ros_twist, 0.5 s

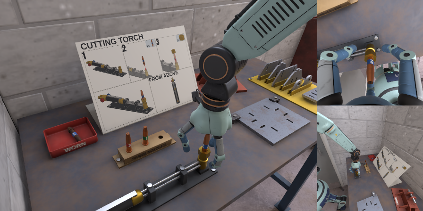R 317 174 78, 0 0 -100, -54 -84 0, 69, tips 0 -44 147, 36 18 147, -35 23 147. Base. Camera -10 422 497, 77 -28 -58, -32 -95 2

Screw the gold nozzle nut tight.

twist: {linear: {x: 0.000, y: 0.000, z: 0.022}, angular: {x: 0.00, y: 0.00, z: 0.00}}
gripper: {position: 0.075}
thumb: {thumb_x: 0.000, thumb_y: 0.000, thumb_z: 0.000}
index: {index_x: -0.002, index_y: 0.003, index_z: -0.001}
middle: {middle_x: 0.000, middle_y: 0.000, middle_z: 0.000}
cmd_vel: {linear: {x: 0.000, y: 0.000}, angular: {z: 0.000}}
